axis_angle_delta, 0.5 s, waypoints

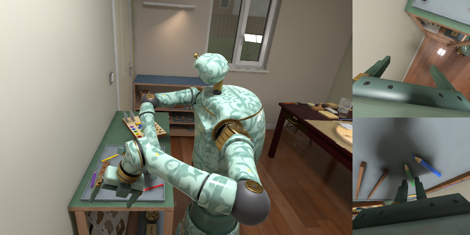R 445 -1 31, 42 -39 -82, 68 73 0, 19. L 486 372 220, 42 -9 -90, -90 -16 -41, 105. Base. Camera 367 873 735, -11 -90 -41, -99 10 6

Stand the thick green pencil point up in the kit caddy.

right position: 0.0 0.1 -0.9; rotation: 0.09 0.04 -1.00 0.3
left position: 0.0 0.0 0.0
base: 0.0 0.0 0.0
